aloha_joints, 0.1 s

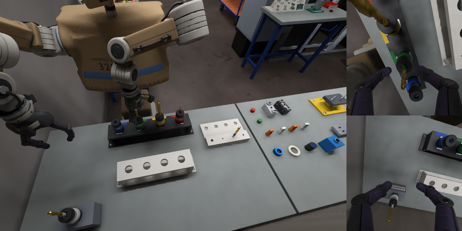R joints 136 16 -124 89 -73 43 54, 418 -211 291, 0 0 -100, -21 98 0, 50, tips 0 -34 146, 0 33 147. L joints 121 -5 -104 110 -63 24 9, 274 28 180, -1 0 -100, 95 -30 -1, 53, tips 0 35 146, 0 -34 147. Torso joints 546. Base. Camera 702 96 738, -58 13 -81, 19 98 2
[2.120, -0.086, -1.811, 1.921, -1.107, 0.412, 0.160, 0.42, 0.000, 0.035, 0.146, 0.000, -0.034, 0.147, 2.374, 0.282, -2.164, 1.545, -1.270, 0.757, 0.943, 0.39, 0.000, -0.034, 0.146, 0.000, 0.033, 0.147, 0.546, 0.000, 0.000, 0.000]

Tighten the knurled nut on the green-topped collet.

[2.095, -0.090, -1.802, 1.926, -1.129, 0.381, 0.320, 0.42, 0.000, 0.035, 0.146, 0.000, -0.035, 0.147, 2.374, 0.282, -2.164, 1.545, -1.270, 0.757, 0.942, 0.40, 0.000, -0.034, 0.146, 0.000, 0.033, 0.147, 0.546, 0.000, 0.000, 0.000]
